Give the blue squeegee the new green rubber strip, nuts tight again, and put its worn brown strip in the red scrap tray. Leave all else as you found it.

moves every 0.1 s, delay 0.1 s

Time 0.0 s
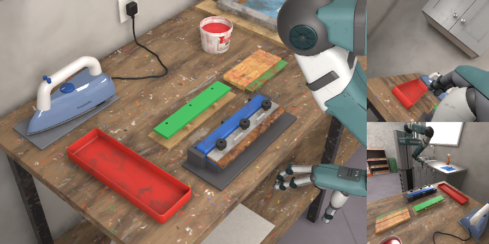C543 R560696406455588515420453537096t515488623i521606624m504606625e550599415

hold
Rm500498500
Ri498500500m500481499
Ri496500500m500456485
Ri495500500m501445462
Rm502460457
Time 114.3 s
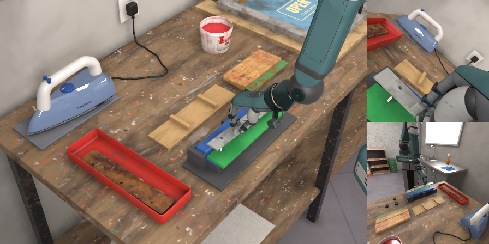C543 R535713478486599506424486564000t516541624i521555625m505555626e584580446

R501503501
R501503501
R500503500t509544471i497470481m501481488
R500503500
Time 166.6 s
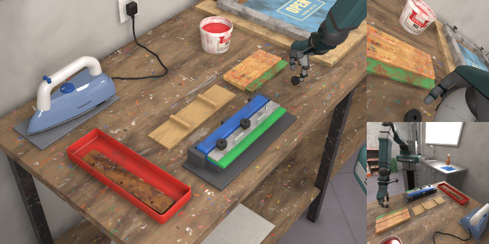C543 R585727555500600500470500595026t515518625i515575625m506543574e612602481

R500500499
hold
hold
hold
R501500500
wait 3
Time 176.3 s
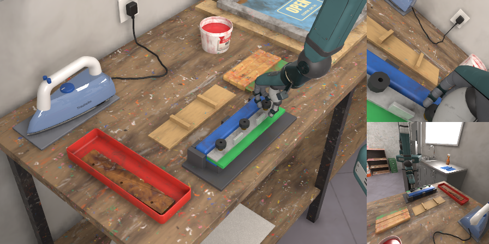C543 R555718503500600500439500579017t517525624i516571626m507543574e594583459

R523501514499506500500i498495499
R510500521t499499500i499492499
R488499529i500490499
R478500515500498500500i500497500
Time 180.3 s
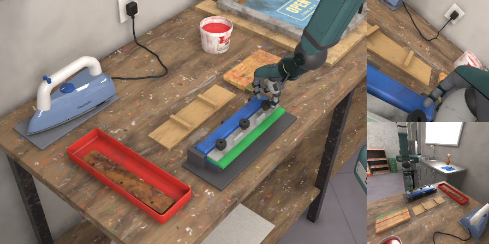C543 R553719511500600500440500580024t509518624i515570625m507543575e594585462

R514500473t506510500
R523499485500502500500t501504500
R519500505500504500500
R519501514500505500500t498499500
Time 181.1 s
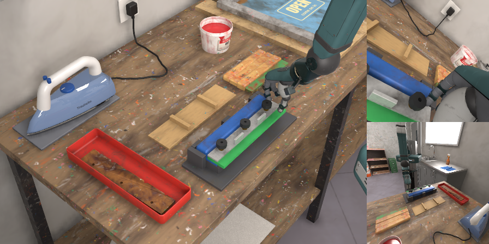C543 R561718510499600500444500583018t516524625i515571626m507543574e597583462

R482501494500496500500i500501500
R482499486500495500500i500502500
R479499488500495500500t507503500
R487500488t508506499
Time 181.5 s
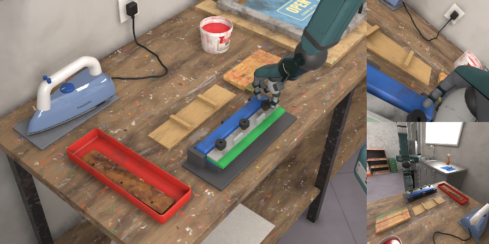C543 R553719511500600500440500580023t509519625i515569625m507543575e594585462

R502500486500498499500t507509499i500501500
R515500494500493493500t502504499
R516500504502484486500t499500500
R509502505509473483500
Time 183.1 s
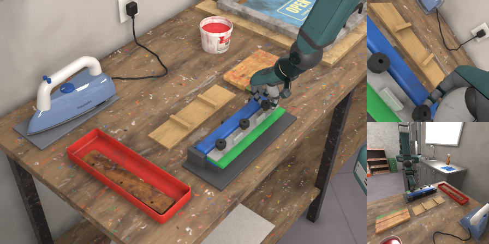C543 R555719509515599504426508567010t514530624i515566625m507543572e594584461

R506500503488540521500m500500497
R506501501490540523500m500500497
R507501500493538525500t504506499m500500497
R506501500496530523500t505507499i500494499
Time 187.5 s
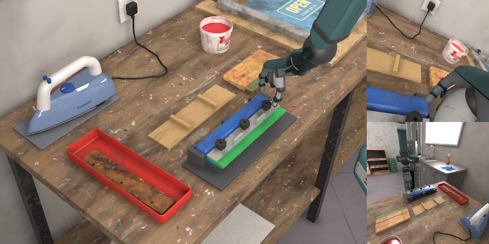C543 R556710509489599493457501590033t514514624i515580625m506543573e599578458

R510451482504489494500
R513453481
R512459483
R510468486
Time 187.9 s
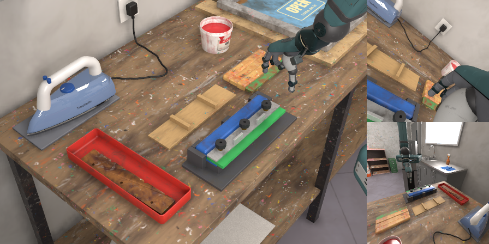C543 R560691503500600500441500581056t515498624i515596625m506543574e608564444

R506481492
R502493497
hold
hold
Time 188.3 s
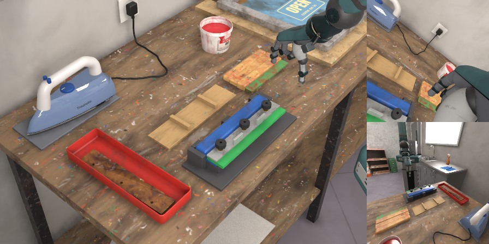C543 R563682499500600500441500581057t515498624i515596625m506543574e614559435

hold
hold
hold
hold
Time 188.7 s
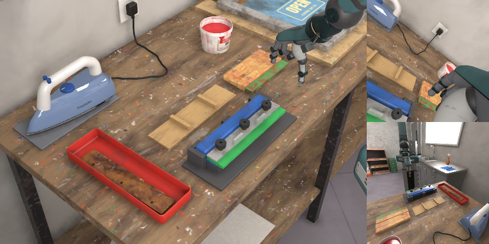C543 R563682499500600500441500581057t515498624i515596625m506543574e614559435

hold
hold
hold
hold
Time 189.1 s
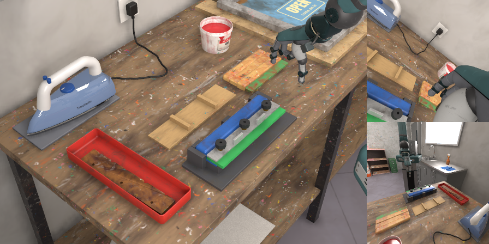C543 R563682499500600500441500581057t515498624i515596625m506543574e614559436

hold
hold
hold
hold
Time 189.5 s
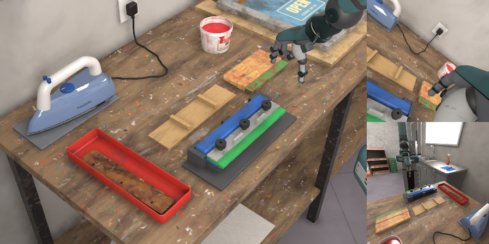C543 R563682499500600500441500581057t515498624i515596625m506543574e614559436

done
